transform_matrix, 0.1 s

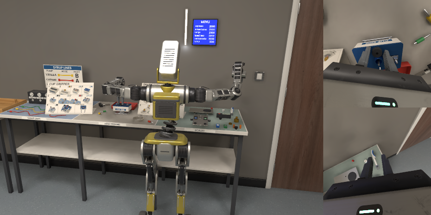R 554 -587 1184, 65 -24 -72, -34 -94 0, 24. L 491 455 963, 0 0 -100, 43 90 0, 36. Base. Camera -1668 -116 1591, 95 9 -29, 9 -100 1
right matrix: 0.676 -0.342 0.652 0.554 -0.244 -0.940 -0.239 -0.587 0.695 0.002 -0.719 1.184; gripper: 0.024
left matrix: -0.901 0.433 -0.001 0.491 0.433 0.901 -0.001 0.455 0.000 -0.002 -1.000 0.963; gripper: 0.036
base: 0.000 0.000 0.000

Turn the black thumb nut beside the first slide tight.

right matrix: 0.676 -0.342 0.653 0.553 -0.244 -0.940 -0.239 -0.587 0.695 0.002 -0.719 1.184
left matrix: -0.901 0.434 -0.001 0.491 0.434 0.901 -0.001 0.455 0.000 -0.002 -1.000 0.963; gripper: 0.000
